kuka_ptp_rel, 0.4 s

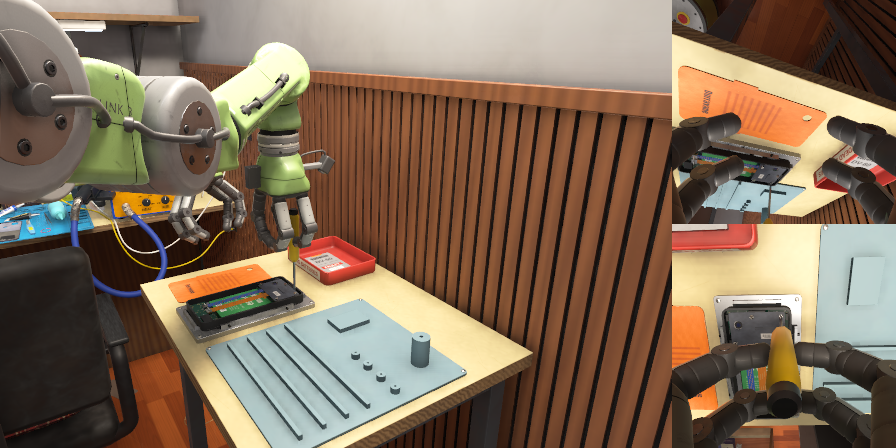R joints -36 20 43 40 135 128 -92, 512 113 928, 0 0 -100, -13 -99 0, 11, tips 19 -14 130, 18 13 131, -18 6 130, -18 -6 130. L joints 30 10 27 69 148 145 -67, 506 323 895, 9 -42 -90, 98 22 0, 60, tips 18 38 138, 18 -38 139, -18 -39 139, -18 38 139. Torso joints 769. Base. Camera 116 -478 1218, 61 72 -34, 76 -65 0

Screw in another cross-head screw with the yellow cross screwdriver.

R: PTP_REL {A1 1.37, A2 -1.58, A3 5.08, A4 -5.01, A5 1.40, A6 -2.20, A7 -36.63}
R: GRIP(0.0)
